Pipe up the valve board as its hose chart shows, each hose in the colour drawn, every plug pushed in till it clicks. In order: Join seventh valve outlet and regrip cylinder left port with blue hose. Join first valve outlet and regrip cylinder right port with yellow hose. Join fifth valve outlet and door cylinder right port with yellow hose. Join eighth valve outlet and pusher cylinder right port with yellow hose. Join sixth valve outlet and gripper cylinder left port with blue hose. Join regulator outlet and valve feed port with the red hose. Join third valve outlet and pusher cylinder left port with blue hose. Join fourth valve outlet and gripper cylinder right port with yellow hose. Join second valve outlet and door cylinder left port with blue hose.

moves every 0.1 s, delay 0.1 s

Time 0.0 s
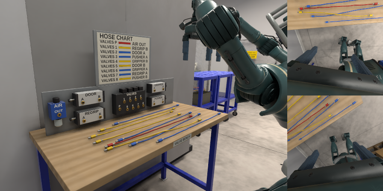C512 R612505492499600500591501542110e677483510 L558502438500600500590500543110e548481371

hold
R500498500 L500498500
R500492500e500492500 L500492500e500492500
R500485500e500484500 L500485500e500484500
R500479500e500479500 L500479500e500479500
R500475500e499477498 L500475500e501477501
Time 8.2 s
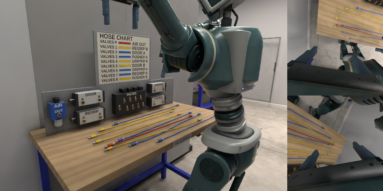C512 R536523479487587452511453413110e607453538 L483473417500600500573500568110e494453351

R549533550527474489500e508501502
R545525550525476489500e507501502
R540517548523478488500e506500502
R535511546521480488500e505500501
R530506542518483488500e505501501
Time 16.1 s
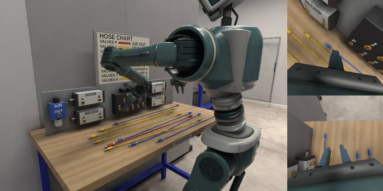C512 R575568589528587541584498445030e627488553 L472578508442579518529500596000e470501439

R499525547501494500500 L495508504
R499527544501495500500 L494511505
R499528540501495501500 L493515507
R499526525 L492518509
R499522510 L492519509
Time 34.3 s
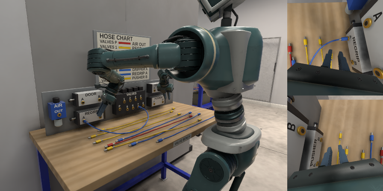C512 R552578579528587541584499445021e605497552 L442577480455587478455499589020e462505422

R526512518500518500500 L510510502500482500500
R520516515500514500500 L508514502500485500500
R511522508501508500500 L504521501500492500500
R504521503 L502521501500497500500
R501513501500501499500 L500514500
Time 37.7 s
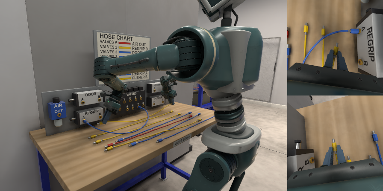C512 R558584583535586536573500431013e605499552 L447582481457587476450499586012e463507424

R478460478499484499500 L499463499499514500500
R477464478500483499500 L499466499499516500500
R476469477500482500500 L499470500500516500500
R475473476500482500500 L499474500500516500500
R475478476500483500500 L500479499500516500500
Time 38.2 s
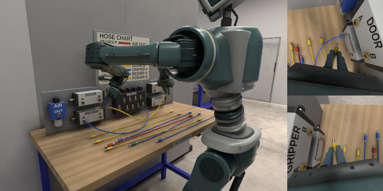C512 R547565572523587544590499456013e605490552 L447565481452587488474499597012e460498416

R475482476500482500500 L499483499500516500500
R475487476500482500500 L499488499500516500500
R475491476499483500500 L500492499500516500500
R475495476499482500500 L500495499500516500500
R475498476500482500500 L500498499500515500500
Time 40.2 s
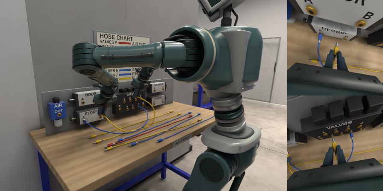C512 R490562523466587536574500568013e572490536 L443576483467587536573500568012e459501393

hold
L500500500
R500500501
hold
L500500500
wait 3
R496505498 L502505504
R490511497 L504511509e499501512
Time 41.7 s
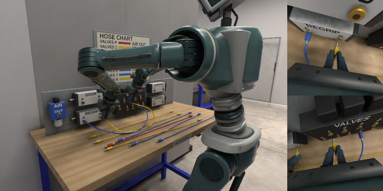C512 R481571522467587536574500567013e563497529 L445585492466587536573500568012e459505406

R494501505 L495501507
R495499505 L495499505
R496500504 L495499505
R497500504
R498499503
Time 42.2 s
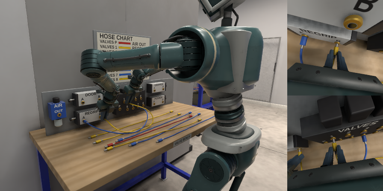C512 R478572524467587536574500568013e563498528 L443586495467587536573500568012e459505408

hold
hold
hold
hold
hold
R496499505 L496500505
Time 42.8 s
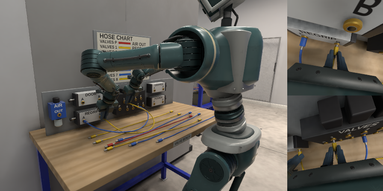C512 R478572524467587535574501568013e562498528 L443586495466587536573500569012e459505408

R493499508 L493500508
R492499509 L492500509
R492499510 L491500510
R492499509 L493500508
hold
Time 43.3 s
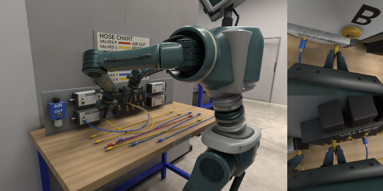C512 R476572525468588535574500568013e561499527 L442586496467588535573500569012e460506410

hold
R498499503 L497500504
R501499500 L500500500
R501499499 L501499500
L501499500
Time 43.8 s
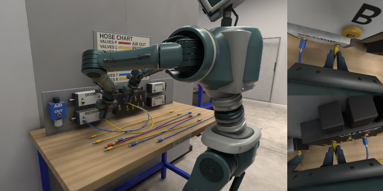C512 R476572525467587536574500568013e562499528 L442586496467587536573500569012e459506409

hold
hold
R501499500500500500514 L501499500501500500514
R501499499500500500508 L501499500501500500508
hold
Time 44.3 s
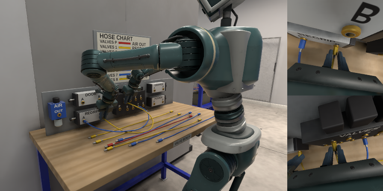C512 R476572525467587536574501568021e562499528 L442586496467587536573499569020e459506409

hold
R501496499 L500496498
R504488496 L503488495
R511481497500504500500 L505480492500497500500
R521478501500509500500 L505475486500491500500
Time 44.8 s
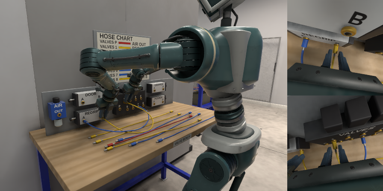C512 R479567524467587537575500566021e563495529 L444581494466587536571499570020e459503406

R528484509500513500500 L503479485500487500500
R531494515500517500500 L499489486499483500500
R531503519500518499500 L496497487499482500500
R530506520500518499500 L496499487500482500500
R530506519500519500500 L497499487500481500500
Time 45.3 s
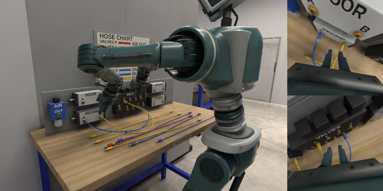C512 R495564532480587545592500540021e571491536 L443575486457587523547499588020e458501403

R531506518500519500500 L497499487500481500500
R531507518499519499500 L497499487500481500500
R531508518500519499500 L497500487500482500500
R531509518500518500500 L497500487500482500500
R530509518500518500500 L497500487500481500500
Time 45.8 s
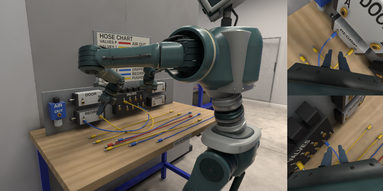C512 R512568542498587549600500505021e579492542 L442574479451587507512499599020e459502405

R529509517500519499500 L498500487499481500500
R530510517500519499500 L498500486499482500500
R530510517500518500500 L498501487500482500500
R531511517500518500500 L498502487500482500500
R531511517500518500500 L499503487500482500500
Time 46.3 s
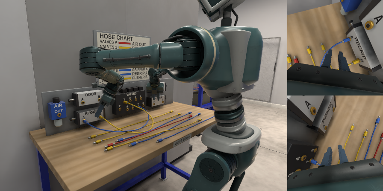C512 R529573552515587547595499470021e587495546 L441575471452587489477499597020e459504406

R531511518500519500500 L499505486500481500500
R531510518500518500500 L499507486500481500500
R532511518500518499500 L498507486500482500500
R533512518500519499500 L498508486500482500500
R532513518500518500500 L499510486499482500500
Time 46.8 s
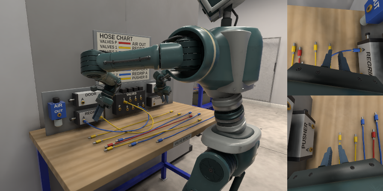C512 R545579561530587540581499441021e595498550 L440578464458587475447499585020e459506407

R526516515500514500500 L500515489499485500500
R515522508500508500500 L500521494500492501500
R505521503500503500500 L500521497500497500500
R501513501 L499514499500499500500
R500506500 L500506500
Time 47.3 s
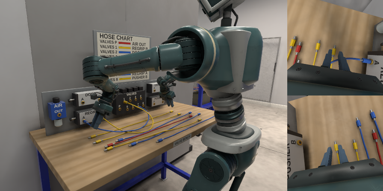C512 R554588566537587534569499427021e600504551 L440587460464587466432500573020e460511409

hold
L500500500
hold
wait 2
R499508500 L500508501
R499517500500501500500 L500517501500499500500
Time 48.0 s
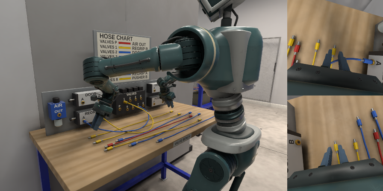C512 R554590566537587534569499428021e599505551 L440588460463587467432499573020e460512410

R500520500 L501521500
R500519500 L501519501
R500515500 L500514500
R500509500 L500509500
R500504500
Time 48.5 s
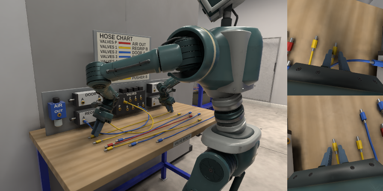C512 R554599566537587533568499427021e597510549 L440597461463587466431499573020e462517412

L500502500
hold
R500502500500500500479 L500502500500500499479
hold
hold
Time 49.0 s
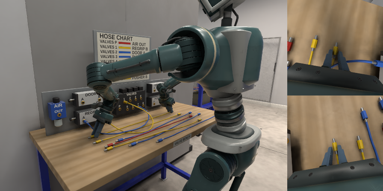C512 R554599565537587534568499427014e597511549 L440598460464587466431500573013e462517412

hold
hold
hold
R500493500 L499493501
R500481499e502485503 L500481501
R502466496e507477505 L503465498
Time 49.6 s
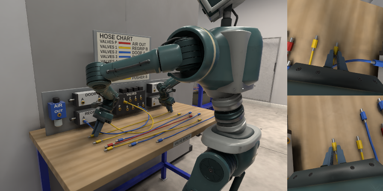C512 R554596565537587534568499427013e598508550 L440594461464587466431500573012e461515411

R506458490 L508457493
R518465479 L518465481
R528477469 L528476470
R534485464 L534484464
R537489462 L536488461
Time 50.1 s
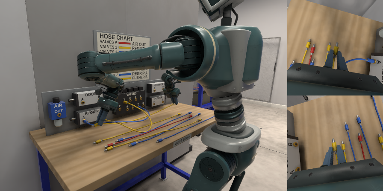C512 R565579552536587534569500427013e610498553 L452577449464587467432499573012e459507397

R537491462 L535490461499499500500
R536492461 L535490461e503495472
R535490460499499499500 L536489461499501500500e504495473
R529486462499496499500e509494500 L533486466500504500500e505495474
R510480472500491501500 L521481481499509499500
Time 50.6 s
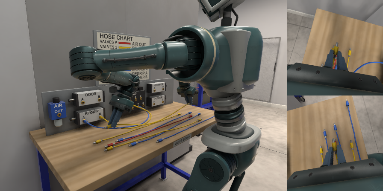C512 R584572531535587535571500430013e620496554 L471571428462587468434498575012e461504380

R489476483500486502500 L505477500499515499500
R475477493499483502500 L495478513499518500500
R469479499500482503500 L490481518500518500500
R466482500500482504500 L489483520500518500500
R466485500500482504500 L489486521500518500500
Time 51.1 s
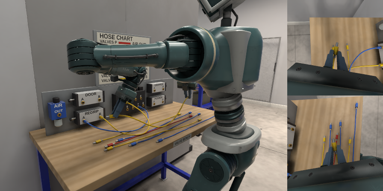C512 R573561527519588543588504452013e615490553 L470560433455587480458500591012e461500378

R467488500500482504500 L489489521500519500500
R466491500500481504500 L488490521500519500500
R466494500500482504500 L488493521500518500500
R466496500500482504500 L489495522501518500500
R466498500500482504500 L489496522501519500500
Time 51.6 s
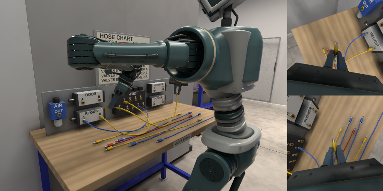C512 R552556527496589546599511488013e607485552 L463555446451587498496500600012e461497378

R465499499500481504500e490496497 L489497521500519500500
R466500499500482504500 L490498521500518500500
R466500499500482504500 L490498522500518500500
R466503498500482504500 L490496522500518500500
R464506498500482504500 L490494522501519500500
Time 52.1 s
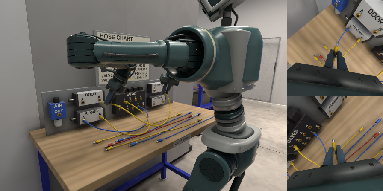C512 R533556526474588540596518523013e602485551 L457553458453587515531500595012e461496378

R462510498500482504500 L489493523501519500500e500494500
R461514498500482504500 L488492524500518500500
R459519498500482504500 L488490526500518500500
R459523499500482503500 L487489527500518500500
R459526500500483503500 L486491527500517500500
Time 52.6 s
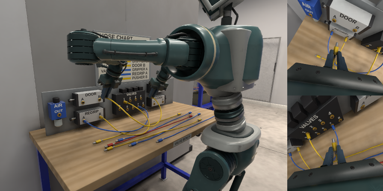C512 R511565525457586528581523554013e593491549 L451548472462587531563500578012e460494381

R461529503499486503500 L485495526500514500500
R470527506499492502500 L486503521500509500500
R482521508500497502500 L489509514
R491513506 L493508508
R496507504 L497505504
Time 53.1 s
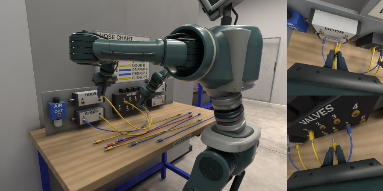C512 R496578528450584521571527565013e586500546 L444549482467587536573500568012e459494388

L499502501
R500501500
hold
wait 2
R495504498 L502504504
R489508495 L504510509
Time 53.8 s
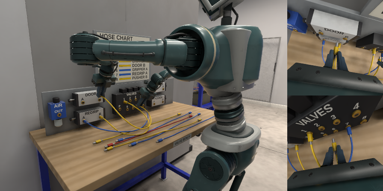C512 R496578528450584521571527565013e585501545 L444550483467587536573500568012e459495389

R481513492 L505518516
R476516491 L507523520
R479513495 L503518518
R484507501 L499510514501500500500
R490502504 L497503510
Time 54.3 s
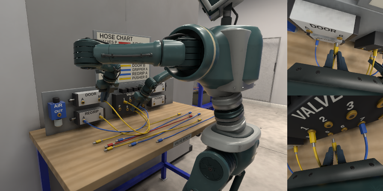C512 R485586525450584520572526565013e575507539 L446559492467587536573500569012e458498399

R493500505 L496501507
R495499505 L495500505
R496499505 L495500504
R497500503
L498500502
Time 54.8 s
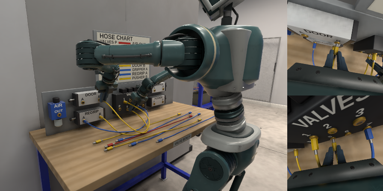C512 R482586527451585520572527565013e574507538 L444560495467587536573499569012e458499401

hold
hold
R496499505 L496500504
R493499508 L493500508
R492499509 L492500509
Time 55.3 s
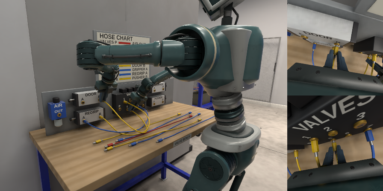C512 R482586528451585520572526565013e574507538 L443560495467587536573499569012e458499402

R491499509 L491500510
R492499509 L492500508
hold
R494499506
hold
R495499506 L494500507
R497500503 L497500503
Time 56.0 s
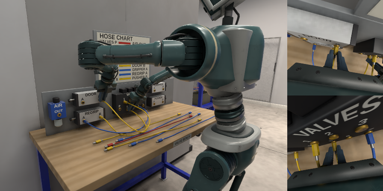C512 R481586529451585520572526565013e573508537 L442560496468588535573500569012e459499404

R500500500 L500500500
R501500499 L501499499
hold
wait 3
R502499499
R502499498
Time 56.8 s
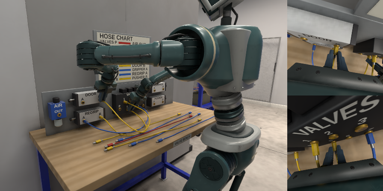C512 R481586529450584520571527565013e573507537 L442560496467587536573499568012e458499402

hold
hold
R501499500
hold
hold
hold
L501499499
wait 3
R500500500500500500514 L501499499500500501515
R500500500500500500508 L501499499500500500508
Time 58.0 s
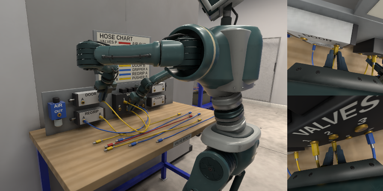C512 R481586529450584520571527565013e573507537 L442560496467587536573499568012e458499402

L501499499500500500500
R500500499
R501498499 L500499500
R506491497 L502494498
R512482496500501500500 L504487496
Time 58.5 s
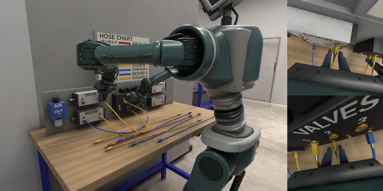C512 R481585529450584520571527565021e574506538 L443559496467587536573500568020e458498402

R519473495500503499500 L507479491500497500500
R526470497500506498500 L507477486500493500500
R530480503500512497500 L505487483500489500500
R531494509500516497500 L502498482500484500500
R530502511500517497500 L500504482500482500500
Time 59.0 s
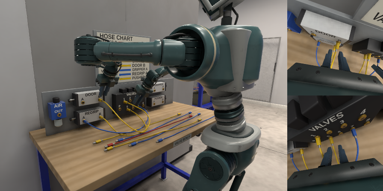C512 R494573528456585527580524554021e582498544 L446550489462587532563499578020e458496397

R530503511500518496500 L500505483500483500500
R531502511500518496500 L500505482500482500500
R531502510500518496500 L500504482499482500500
R530502510500518496500 L501504483499483500500
R530501510500518496500 L501504483500482500500
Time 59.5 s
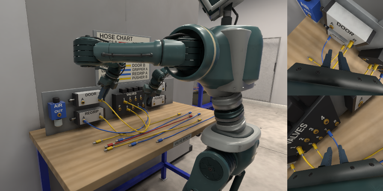C512 R511574534473588540595519524021e588498547 L446553479453587517533500594020e458497396

R530501510499518496500 L501504482500482500500
R530501509499517496500 L502504482500483500500
R530501509500517496500 L502504482500482500500
R530501509500518496500 L501503482500482500500
R529501509500518496500 L501504483500483500500e500499501
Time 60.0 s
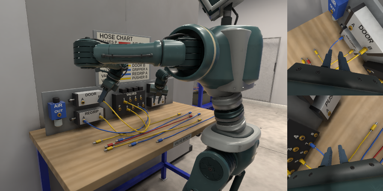C512 R528574540494589545599512490021e593498549 L447555469450587500499499600020e458498396

R529501508500518497500 L502507482499482500500
R531503508500518497500 L502511482499482500500
R532505509500518496500 L502515482500482500500
R532506509500517496500 L502520482500482500500
R532507509500518496500e512502503 L503524481500482499500
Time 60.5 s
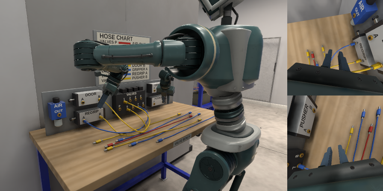C512 R545576545515589543590505457021e601499551 L448561459453587483465499594020e458501396

R532508508500518496500e513503503 L504528481500483499500
R532510508500517496500e514503503 L503532480500483500500
R532512508500517497500e517506503 L503534481500483500500
R528515508500515497500 L503534484500485500500
R517519505500509498500 L502531490500491500500
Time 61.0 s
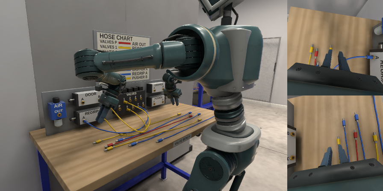C512 R563581549534587535572500430021e609502553 L449578448462587469436500577020e459509395

R507520502500504499500 L501525496500496500500
R501515500 L500516499
R499508500 L500508501
R500503500
hold
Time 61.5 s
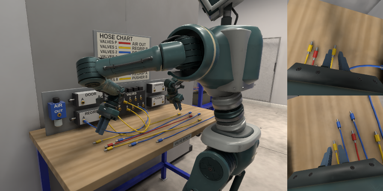C512 R566589550538586533567499426021e608506552 L450588447464587466431500573020e460512396

hold
hold
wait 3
R499499501
hold
R499500501
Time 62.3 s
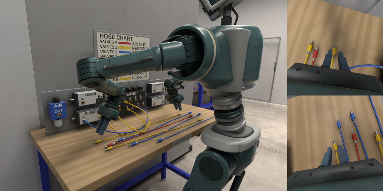C512 R566589550538587533567499426021e608506552 L450588447464587466432500573020e460512396

hold
hold
R500501500 L500502500
R500508501 L500509500500501500500
R499516502 L500516501
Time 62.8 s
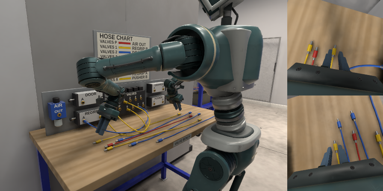C512 R566590550538587533567499426021e608506552 L450590447463587466432500573020e460513397

R499519501 L500519501500501500500
R500518501 L501519500
R500514500 L501514500
R500509500 L501509500
R500504500 L500504500
